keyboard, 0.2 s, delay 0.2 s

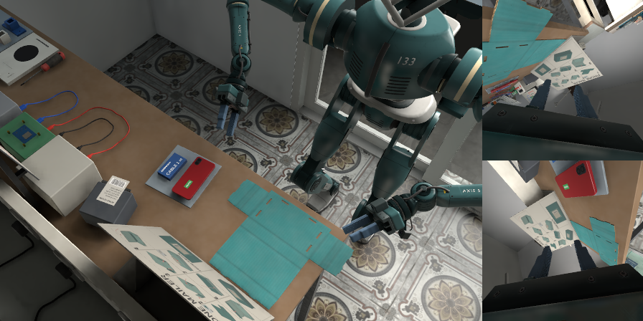R -67 1030 834, -23 35 -91, 49 85 20, 45. L 265 1053 501, -90 25 -37, 12 -67 -73, 45. Base. Camera 1193, -2 82 57, 100 2 0

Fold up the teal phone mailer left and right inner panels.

R> a1 f18 s17 k1 e11 l11 L> d2 f17 s2 i11 q10 l1
